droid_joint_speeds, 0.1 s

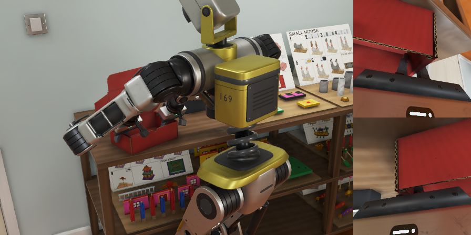R joints 44 34 -75 110 19 -81 74, 457 -108 25, 55 -1 -83, 2 100 0, 9. L joints 45 36 -74 112 20 -79 73, 467 107 42, 58 -3 -81, 2 100 -2, 21. Torso joints 392. Base. Camera -781 866 718, 71 -59 -38, -66 -75 -4

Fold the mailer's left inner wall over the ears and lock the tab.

[0.00, 0.00, 0.00, 0.00, 0.00, 0.00, 0.00, 1.00, 0.00, 0.00, 0.00, 0.00, 0.00, 0.00, -0.01, 0.89, 0.000, 0.000, 0.000, 0.00]
